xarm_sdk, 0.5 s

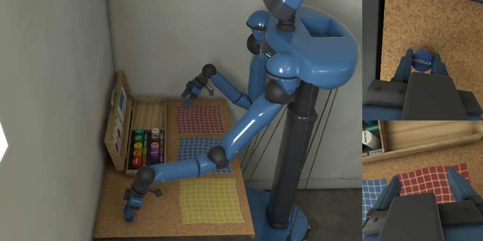R 436 -251 959, 57 0 -82, 0 -100 0, 94. L 694 430 868, 38 0 -93, 0 -100 0, 39. Base. Camera 513 1513 2154, -3 -80 -60, -100 3 1
right.set_servo_cartesian([435.5, -250.9, 958.7, -179.9, -34.7, 0.1])
right.set_gripper_position(850)
left.set_servo_cartesian([693.8, 430.3, 868.0, 179.9, -22.1, 0.1])
left.set_gripper_position(355)
base.move(0.0, 0.0, 0.0)

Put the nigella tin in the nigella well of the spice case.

right.set_servo_cartesian([435.6, -250.9, 958.7, -179.9, -34.7, 0.1])
left.set_servo_cartesian([693.9, 429.4, 916.2, 179.9, -22.0, 0.1])
left.set_gripper_position(312)
